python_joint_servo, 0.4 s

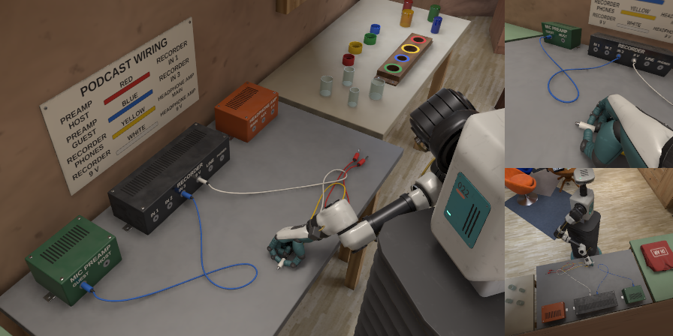R joints -39 17 110 -20 -33 87, 264 -327 -4, 33 28 -90, 65 -76 0, 0, tips 18 35 106, 19 56 108, 7 43 68, -10 40 60, -21 40 54. Torso joints 438. Base. Camera 576 442 1106, -21 -71 -67, -96 29 0
arm.servo_j([-0.686, 0.304, 1.913, -0.342, -0.580, 1.521])
arm.gripper.move(0.000)
arm.move_thumb(0.018, 0.035, 0.106)
arm.move_index(0.019, 0.056, 0.108)
arm.move_middle(0.007, 0.043, 0.068)
arm.move_ring(-0.010, 0.040, 0.060)
arm.move_little(-0.021, 0.040, 0.054)
torso.move(0.438)
base.move(0.000, 0.000, 0.000)

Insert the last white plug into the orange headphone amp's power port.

arm.servo_j([-0.711, 0.334, 1.986, -0.319, -0.632, 1.524])
arm.move_thumb(0.018, 0.038, 0.104)
arm.move_index(0.019, 0.052, 0.106)
arm.move_middle(0.007, 0.043, 0.064)
arm.move_ring(-0.010, 0.041, 0.058)
arm.move_little(-0.021, 0.041, 0.052)
